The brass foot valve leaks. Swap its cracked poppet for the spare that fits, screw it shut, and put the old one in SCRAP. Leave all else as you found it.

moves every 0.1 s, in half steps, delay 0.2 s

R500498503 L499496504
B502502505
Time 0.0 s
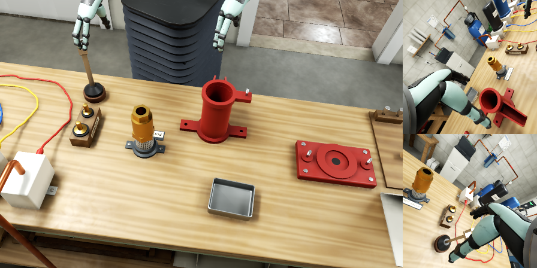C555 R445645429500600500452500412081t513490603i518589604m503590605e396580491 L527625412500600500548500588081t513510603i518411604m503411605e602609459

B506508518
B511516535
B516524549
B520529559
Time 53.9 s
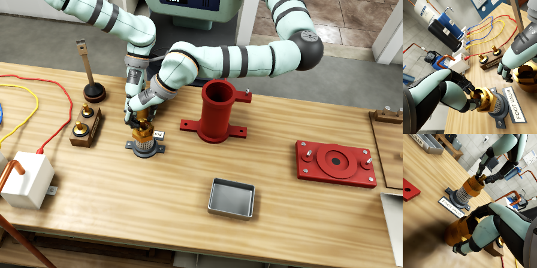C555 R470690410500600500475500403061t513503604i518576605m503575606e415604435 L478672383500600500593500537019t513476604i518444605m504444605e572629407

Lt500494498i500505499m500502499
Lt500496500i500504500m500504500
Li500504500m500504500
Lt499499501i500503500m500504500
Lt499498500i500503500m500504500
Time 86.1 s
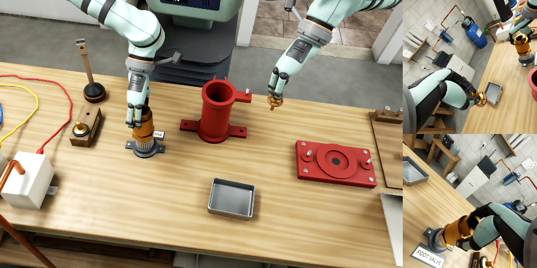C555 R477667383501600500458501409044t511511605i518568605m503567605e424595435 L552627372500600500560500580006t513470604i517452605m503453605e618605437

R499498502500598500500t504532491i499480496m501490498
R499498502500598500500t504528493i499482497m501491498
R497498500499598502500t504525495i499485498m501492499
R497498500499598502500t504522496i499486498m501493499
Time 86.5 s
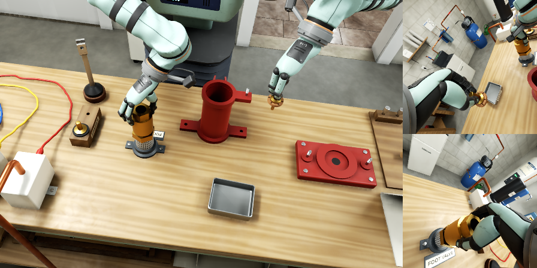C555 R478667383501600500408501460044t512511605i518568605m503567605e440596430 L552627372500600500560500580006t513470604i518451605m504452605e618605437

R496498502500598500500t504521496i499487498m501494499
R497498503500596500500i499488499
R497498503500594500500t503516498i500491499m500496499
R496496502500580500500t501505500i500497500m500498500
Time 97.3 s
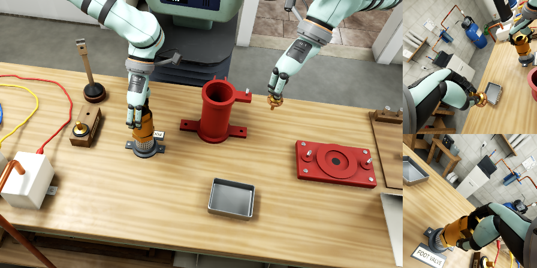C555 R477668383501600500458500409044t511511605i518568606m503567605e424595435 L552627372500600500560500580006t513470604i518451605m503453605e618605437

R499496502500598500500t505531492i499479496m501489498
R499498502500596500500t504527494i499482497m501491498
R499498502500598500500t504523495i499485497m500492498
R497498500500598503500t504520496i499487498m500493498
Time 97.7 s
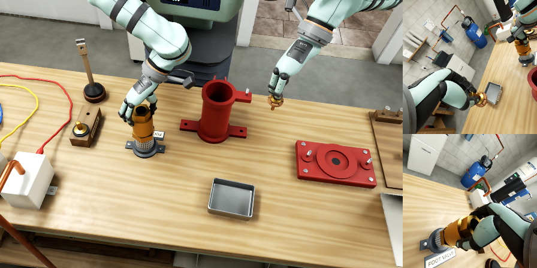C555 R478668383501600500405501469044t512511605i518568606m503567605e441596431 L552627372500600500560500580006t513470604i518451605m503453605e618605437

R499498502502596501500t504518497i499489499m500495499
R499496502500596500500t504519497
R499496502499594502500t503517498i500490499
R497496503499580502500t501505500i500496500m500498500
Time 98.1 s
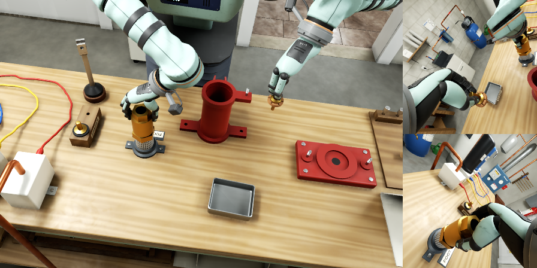C555 R478668383500600500408500539045t512510604i517568606m503567605e453602428 L552627372500600500560500580006t513470604i518451605m503453605e618605437

R497496503498560499500t500499500i500500499m500500499
R497498503498534499500t500499500i500501500m500501500
Rt501498500i500501500m500501500
Rt501498500i500502500m500502500
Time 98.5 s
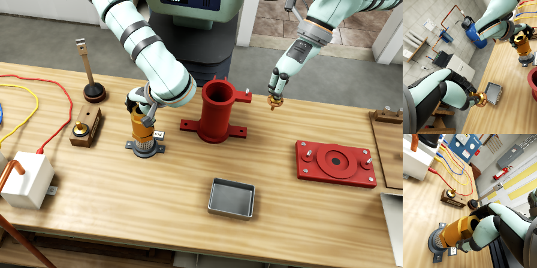C555 R478668382500600500428500569049t511508604i518570605m503569605e457607427 L551627372500600500560500580006t513470604i518451605m503453605e618605437

R499496504t501494500i500505500m500505500
Rt501496500
R497496503500496500500t501498500i500502500m501503500
R497498503500478500500t501501500i500499500e498502499
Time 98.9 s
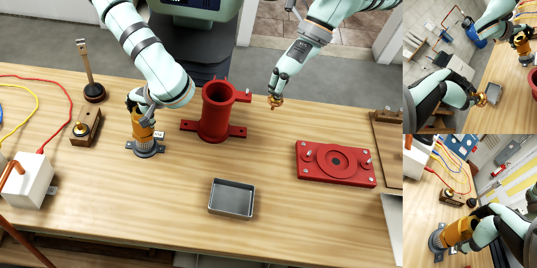C555 R478668382500600500428500569058t512504605i518575605m503573605e457607427 L552627372500600500560500580006t513470604i518451605m503453605e618605437

R498498506500454500500i500499500
R496498505500426500500
R497496503500404500500
R499496504500394500500
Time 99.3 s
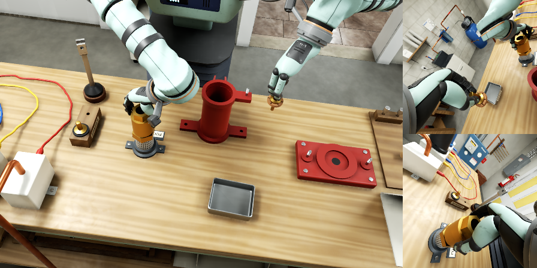C555 R477668382500600500409500541057t512504605i518574605m503574605e454604427 L552627371500600500560500580006t513470604i518451605m503453605e618605437

R497496503500392500500e444472510
R497496503500392500500
R497498503498392499500
R499498504501392498500
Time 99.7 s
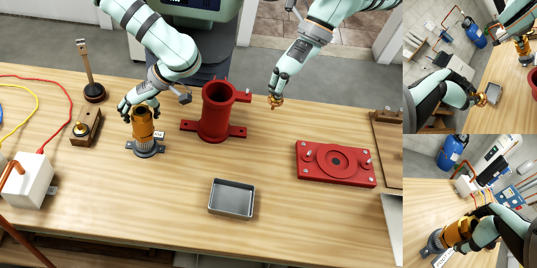C555 R477668382499600500408499462057t513504605i518574605m503574605e442596430 L552627372500600500560500580006t513470604i518451605m503453605e618605437

R500498503501392498500
R499498502501392498500
R497496503500394500500
R497496503500394497500
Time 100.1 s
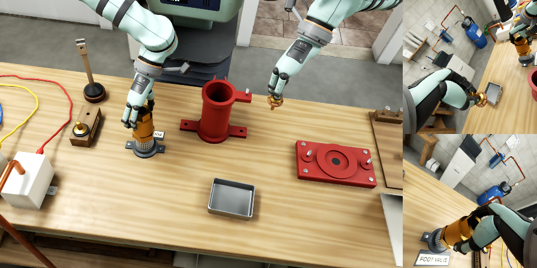C555 R478668383499600500466500406057t513504605i518574605m503574605e423594435 L552627372500600500560500580006t513470604i518451605m503453605e618605437

R497498500500396497500t500503500i500498500m500497500
R496498499500416497500t500508500i500495500m500495500
R497496500500444497500t500505500m500495500
R499496502501486498500t500504500i500495500m500495500
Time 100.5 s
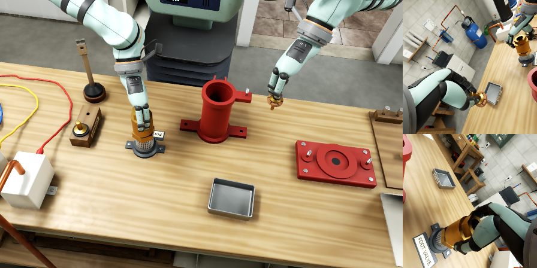C555 R477668383500600500539500408052t513507605i518572605m504571605e408599441 L551627372500600500560500580006t513470604i518451605m503453605e619605437

R499498502500526500500t500504500i500497500m500498500
R500498503500560500500t501518498i499489499m500494499
R500498503500584500500t503530493i499481497m500491498
R499498502500596500500t504533491i499478496m500489497
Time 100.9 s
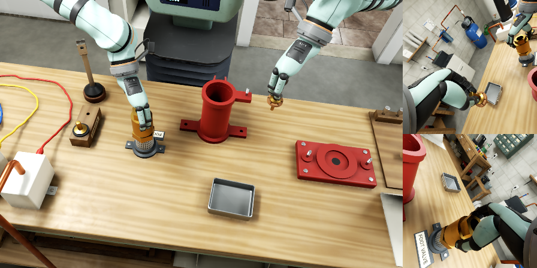C555 R477668383500600500527500404046t512511605i518570605m503569606e409599440 L552627372500600500560500580006t513470604i518451605m503453605e619605437

R499498502500598500500t505534490i499476495m501486497
R500496500500598500500
R500496500499598502500t504533490m501487497
R499498502499596502500t504531491i499479496m500489497
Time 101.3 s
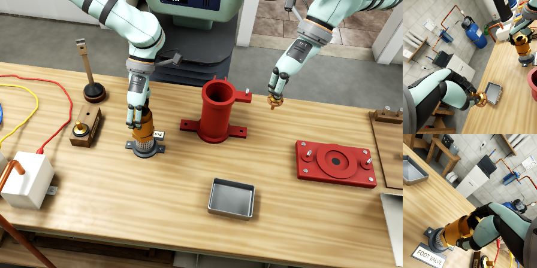C555 R477668383501600501457501410044t512512605i518569605m503568605e425594435 L552627372500600500560500580006t513470604i518451605m503453605e618605437

R499498502499596502500t504527493i499482497m500491498
R499498502500596500500t504524495i499485498m500492499
R499498502500598500500t503522496i499486498m501493499
R499498502500598500500t503521496i500487498
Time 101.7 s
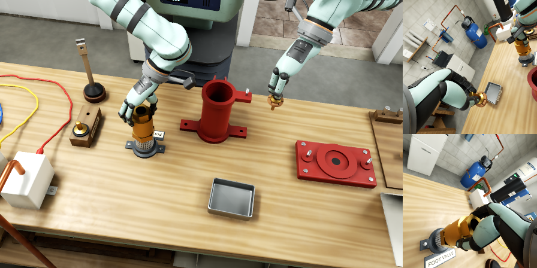C555 R478668383500600500408500460044t512511604i518568605m503567605e441596431 L552627372500600500560500580006t513470604i518451605m503453605e618605437

R497498503500596500500t503520497i500488499m501494499e552538487
R497498503500596500500
R499498502500594500500t503516498i499491499m500495499
R499498502500580500500t501506500i499497500m500498500
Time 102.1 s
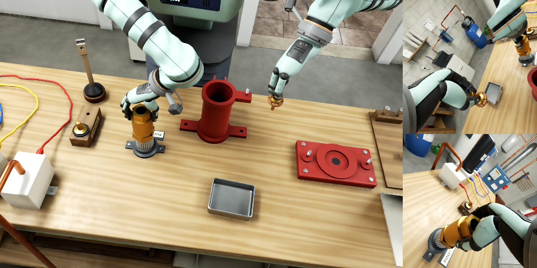C555 R478668383500600500405500531045t511510605i518568606m503567606e452602428 L552627372500600500560500580006t513470604i518451605m503453605e618605437

R497496503500558500500t500499500i500501500m500501500
R497498503500530500500t501499500i500501500m500501500
R497498503500502500500t501499500i500502500m500502500
R499496504500476500500t501498500i500502500m500502500
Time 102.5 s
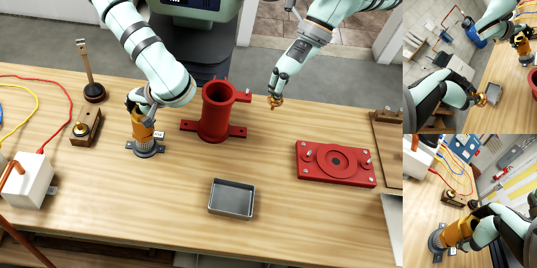C555 R477668382500600500427500568049t510508605i518570606m503569606e457608427 L552627372500600500560500580006t513470604i518451605m503453605e618605437

R499496504500452500500t501494500i500505500m500505500
R496498505500426500500t501495500e475478505
R497498503498404499500t501498500i500502500m500502500
R497496503498394499500i500499500
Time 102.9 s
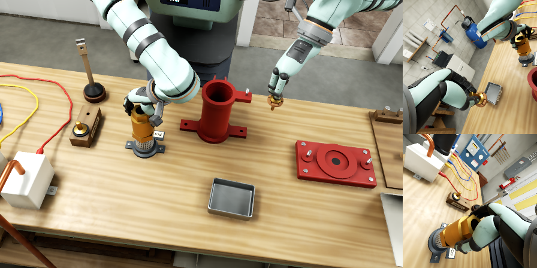C555 R477668382500600500408500539057t512504605i518574606m503574606e454603428 L552627372500600500560500580006t513470604i518451605m503453605e618605437

R499496504500394500500
R499496504500394500500t500501500
R497496503500394500500
R499496502500394500500e415496516
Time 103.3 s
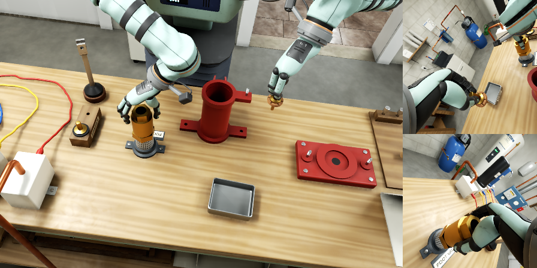C555 R477668383500600500408500460057t512504605i518574606m503574606e442595431 L552627372500600500560500580006t513470604i518451605m503453605e618605437

R500498503501394498500
R497498503501394498500
R497500503501394498500
R497498503500394497500
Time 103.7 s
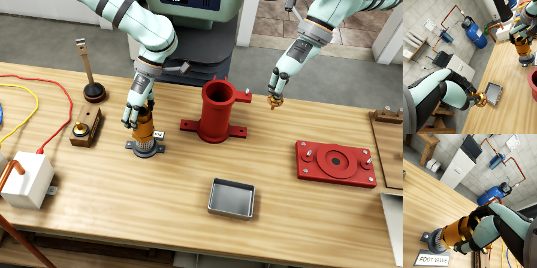C555 R478668383499600500476500403057t512504605i518574606m503574606e423595435 L552627372500600500560500580006t513470604i518451605m503453605e618605437

R496498502500398497500t500502500i500498500m500497500
R497498500500416497500t500508500i500493500m500495500
R497498500500444497500t500510500i500491500m500495500
R497498500501486498500t500504500i500501500m500494500
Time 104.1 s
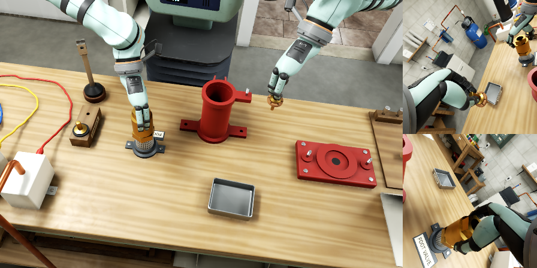C555 R478668383500600500539500408052t512507605i518571606m503571606e407600441 L551627372500600500560500580006t513470604i518451605m503453605e619605437

R499498502500526500500t500504500i500497500m500498499
R500498503500562500500t501517497i499488498m501494498
R500498503500586500500t503530493i499480496m501491497
R499498502500594500500t505533491i499478496m500489498
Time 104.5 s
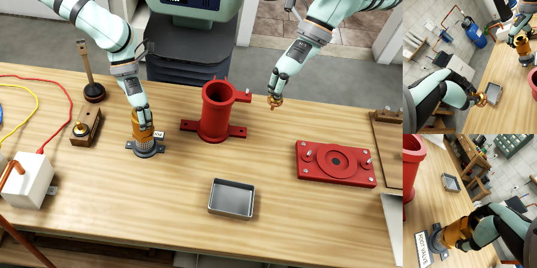C555 R477668383500600500527500404046t511511605i518570606m503569605e409599440 L551627372500600500560500580006t513470604i518451605m503453605e619605437

R499496502500596500500t505534490i499476495m500487497
R500496500500598500500
R500496500499598502500i499477495
R499496502499598502500t505531491i499479496m501490498
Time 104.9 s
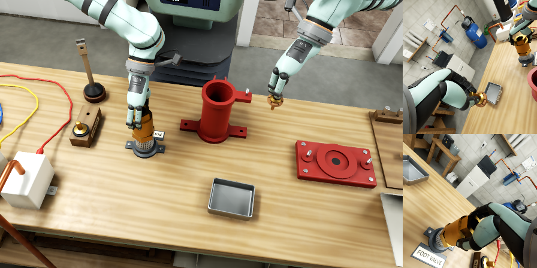C555 R477668383501600501458501409044t511511605i518568605m503567605e424595434 L552627372500600500560500580006t513470604i518451605m503453605e618605437

R499498502500598500500t505527493i499482497m501491498
R499496502500596500500t505524495i499485498m500493499
R499496502499596502500t504521496i499487498
R499498502499598502500t504520496m500494499
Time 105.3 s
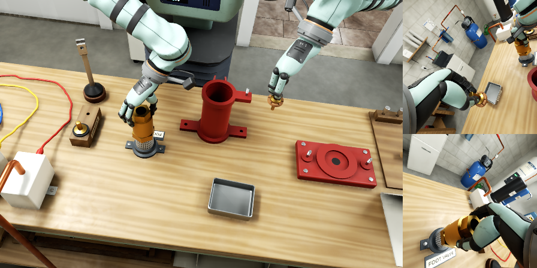C555 R478668383501600500408501460044t511511604i518568605m503567605e441596430 L552627372500600500560500580006t513470604i518451605m503453605e618605437

R499496502500598500500t504519497i499488499
R496496502500598500500
R496498502500594500500t503516498i499490499m500495499
R499496502500578500500t501506500i500497500m500498500
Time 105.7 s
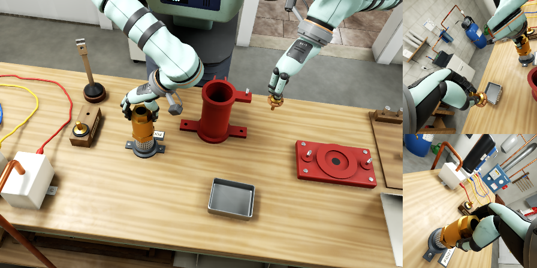C555 R478668383500600500405500531045t512510604i518568605m503567605e453602428 L552627372500600500560500580006t513470604i518451605m503453605e618605437

R499496502499560502500t501500500i500501500m500501500
R497498503499534502500t501499500i500501500m500501500
Rt501498500i500502500m500502500
Rt501498500i500502500m500502500
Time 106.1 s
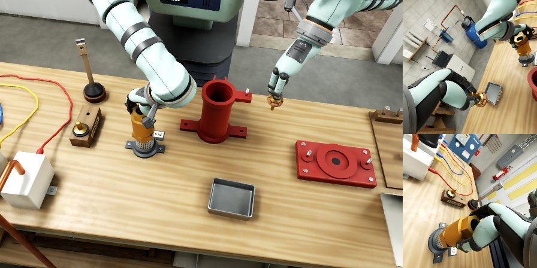C555 R478668382500600500427500569048t511509604i518570606m502569606e457608427 L552627372500600500560500580006t513470604i518451605m503453605e618605437

Rt501494500i500505500m500506500
Rt501496500i500504500m501504500
R499496504498498499500t501498500i500501500m501502500
R499496504498478499500
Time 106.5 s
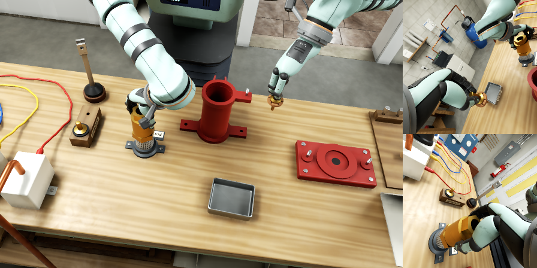C555 R478668382499600500428500569057t512504604i518574606m503574606e457608427 L552627372500600500560500580006t513470604i518451605m503453605e618605437

R496496505500454500500t500501500
R496498505500426500500t500501500
R497498503500404500500e465470507
R499496504500394500500
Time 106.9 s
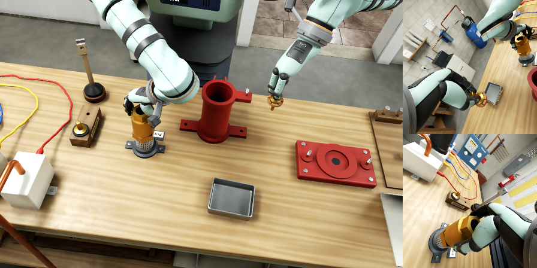C555 R477668382500600500409500542057t512504604i518574606m503574606e454603428 L552627372500600500560500580006t513470604i518451605m503453605e618605437

R497496503500392500500
R497496503500392500500
R499498504500392500500e427484513
R500496503501392498500
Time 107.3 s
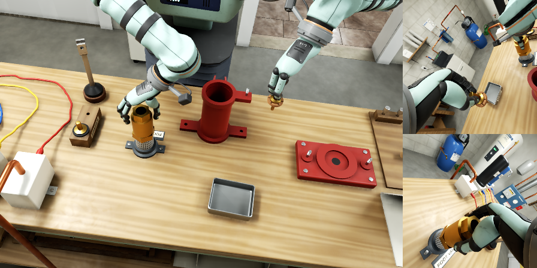C555 R477668382500600500412499452057t512505604i518574606m503574606e442595431 L552627372500600500560500580006t513470604i518451605m503453605e618605437

R499496502501394498500
R497498503500394500500
R497498503500392500500
R497498503501392498500
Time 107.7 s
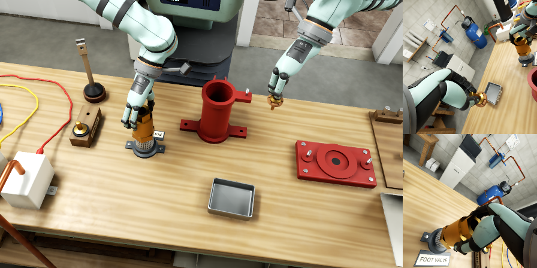C555 R478668383499600500465500406057t512505604i518574606m503574606e424594435 L552627372500600500560500580006t513470604i518451605m503453605e618605437

R496498502501396498500t500503500i500498500m500497500
R497498500500416497500t500505500i500493500m500495500
R497498500500444497500t500505500i500491500m500495500
R497498500500486497500t500505500i500501500m500495500
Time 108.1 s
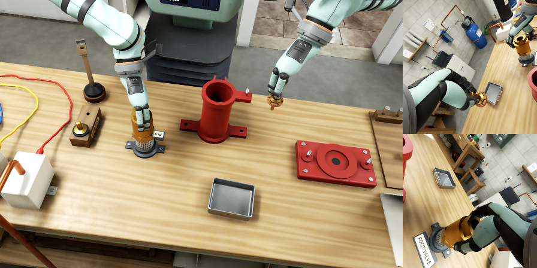C555 R478668383499600499539500408052t512507604i518571606m503571606e408599441 L551627372500600500560500580006t513470604i518451605m503453605e619605437

R499498502501526498500t500505500m500500499
R500498503503562500500t501512499i499493499m500497499
R500498503500586500500t502524496i499483498m500492498
R500498500500596500500t504533491i499477496m500487498
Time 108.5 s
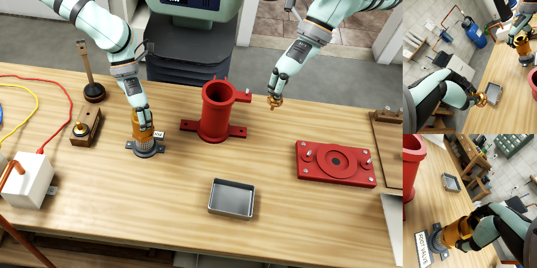C555 R477668383500600500527500404047t511511604i518571606m503570605e410599440 L551627372500600500560500580006t513470604i518451605m503453605e619605437

R500496500500598500500
R500496500499598502500t505534490i499477495m501487497
R499496502499598502500
R499496502499598502500t505533490i499479495m501489497
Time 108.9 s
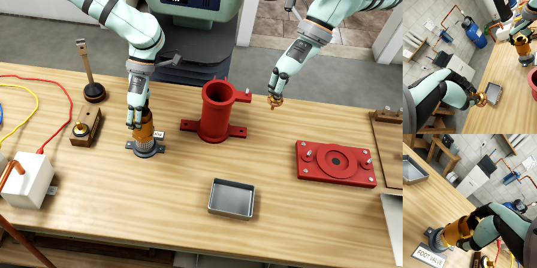C555 R477668383500600500457501410044t511511605i518568605m503567605e425595435 L552627372500600500560500580006t513470604i518451605m503453605e618605437

R499496502499598502500t505530493i499481497m500490498
R499496502500596500500t504526494i499484497m500492498
R499496502500596500500t504523495i499486498
R499498502499598502500t504520497i500488499m501494499
